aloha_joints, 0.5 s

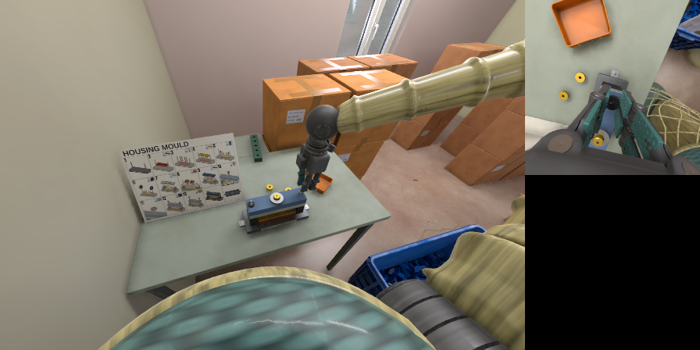R joints 153 53 29 139 110 64 -31, 485 -259 164, 0 0 -100, -100 -5 0, 19. Torso joints 574. Base. Head -13 46. Camera 129 -19 623, 68 -16 -72, -23 -97 0
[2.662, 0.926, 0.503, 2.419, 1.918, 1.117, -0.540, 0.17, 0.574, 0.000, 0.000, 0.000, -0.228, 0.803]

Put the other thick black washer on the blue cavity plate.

[2.641, 0.900, 0.517, 2.423, 1.916, 1.094, -0.515, 0.10, 0.574, 0.000, 0.000, 0.000, -0.228, 0.803]
